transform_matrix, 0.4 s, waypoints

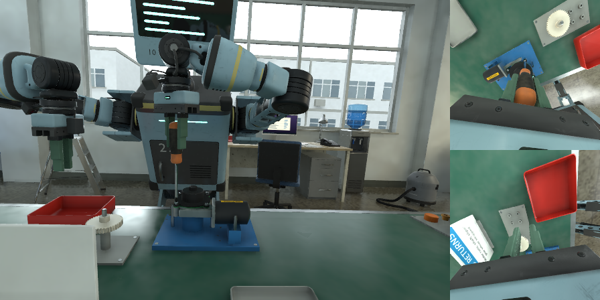R 441 -250 187, 0 0 -100, -100 2 0, 19. L 440 19 248, 0 1 -100, -65 -76 -1, 29. Base. Camera 995 107 318, -99 6 -15, 5 100 4
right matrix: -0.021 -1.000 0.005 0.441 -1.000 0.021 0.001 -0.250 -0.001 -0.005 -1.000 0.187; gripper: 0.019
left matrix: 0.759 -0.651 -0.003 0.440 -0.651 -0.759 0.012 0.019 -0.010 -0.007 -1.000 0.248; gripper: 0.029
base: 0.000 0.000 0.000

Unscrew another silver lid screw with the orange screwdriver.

right matrix: -0.022 -1.000 0.005 0.441 -1.000 0.022 0.001 -0.250 -0.001 -0.005 -1.000 0.187
left matrix: 0.985 -0.170 -0.001 0.441 -0.170 -0.985 0.012 0.020 -0.003 -0.011 -1.000 0.247; gripper: 0.000
